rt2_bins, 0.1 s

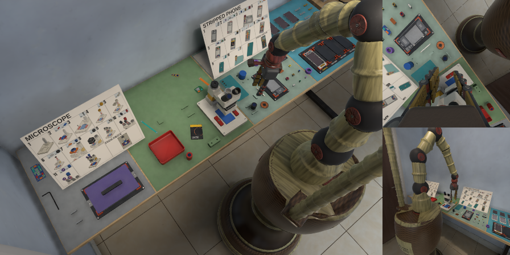R 397 -166 1004, 5 1 -100, -69 73 -2, 40. Base. Camera 119 619 2092, 29 -35 -89, -73 -68 3

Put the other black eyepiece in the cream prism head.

0 127 125 112 128 130 108 178 128 128 128
